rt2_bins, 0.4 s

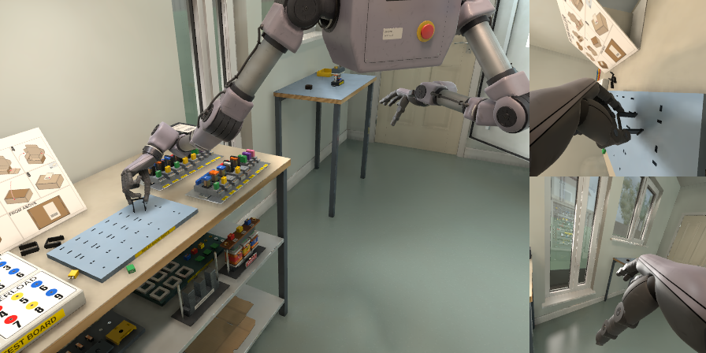R 316 -239 211, 45 38 -81, 89 -17 42, 96, tips 15 -12 123, 26 105 124, 5 106 125, -16 106 122, -40 102 103. L 220 691 59, -57 2 -82, 12 -99 -11, 18, tips 16 -22 126, 22 -68 128, 5 -41 111, -11 -40 66, -27 -38 59. Base. Camera -943 579 655, 87 -23 -44, -27 -96 -3

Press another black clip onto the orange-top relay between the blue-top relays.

0 128 128 128 128 128 128 0 128 128 128 128 128 128 128 128 128 128 128 128 128 128 128 128 128 131 128 128 128 248 128 127 127 128 128 128 128 128 129 128 128 128 128 128 128 128 128 128
